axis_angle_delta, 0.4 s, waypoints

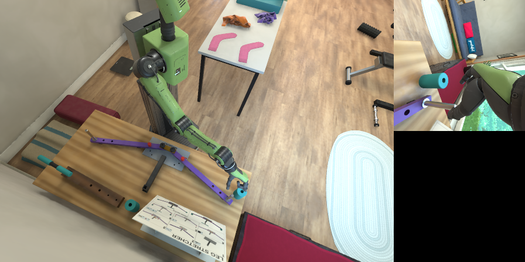R 748 -177 174, 38 -46 -80, 77 64 -1, 51, tips 15 2 125, 15 92 126, 6 44 72, -10 41 65. Base. Camera 708 -500 1139, -31 37 -88, 70 71 5

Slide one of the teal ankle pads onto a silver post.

position: 1.2 5.4 -3.7; rotation: -0.03 -0.16 0.99 5.7; gripper: 5.2; thumb: 0.0 0.0 0.0; index: 0.0 0.1 0.0; middle: 0.1 0.0 0.2; ring: 0.0 0.0 0.1
base: 0.0 0.0 0.0
